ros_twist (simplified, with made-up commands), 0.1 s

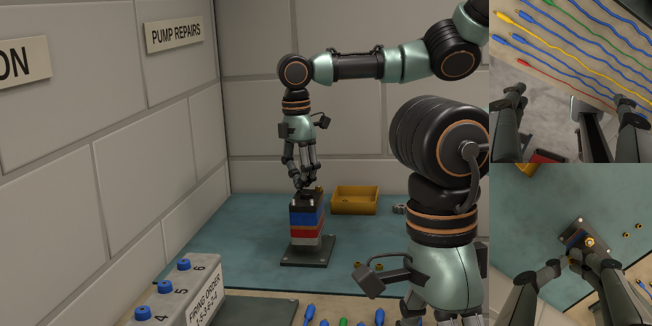R 481 -487 146, 0 0 -100, -38 92 0, 0, tips 0 -11 145, 12 7 146, -12 5 146. L 545 237 162, 0 0 -100, 0 -100 0, 126, tips 0 75 145, 12 -74 147, -12 -74 147. Base. Camera 789 687 521, -15 -95 -26, -98 18 -8

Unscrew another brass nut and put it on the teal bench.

right_twist: {linear: {x: -0.007, y: 0.003, z: 0.036}, angular: {x: 0.00, y: 0.00, z: 0.00}}
right_gripper: {position: 0.000}
right_thumb: {thumb_x: 0.000, thumb_y: 0.000, thumb_z: 0.000}
right_index: {index_x: 0.000, index_y: 0.000, index_z: 0.000}
right_middle: {middle_x: 0.000, middle_y: 0.000, middle_z: 0.000}
left_twist: {linear: {x: 0.000, y: 0.000, z: 0.000}, angular: {x: 0.00, y: 0.00, z: 0.00}}
left_gripper: {position: 0.126}
left_thumb: {thumb_x: 0.000, thumb_y: 0.000, thumb_z: 0.000}
left_index: {index_x: 0.000, index_y: 0.000, index_z: 0.000}
left_middle: {middle_x: 0.000, middle_y: 0.000, middle_z: 0.000}
cmd_vel: {linear: {x: 0.000, y: 0.000}, angular: {z: 0.00}}
